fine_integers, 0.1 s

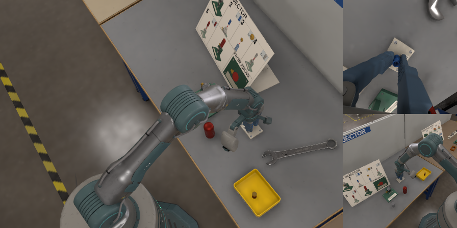R 608 207 28, 0 0 -100, -87 -49 0, 16. Base. Camera 347 -415 1680, -1 43 -90, 94 -31 -16
60799,20685,2767,-27081,15850,-47,1571,0,0,0

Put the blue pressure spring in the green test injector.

60742,20713,2699,-27085,15858,-55,983,6,1,0
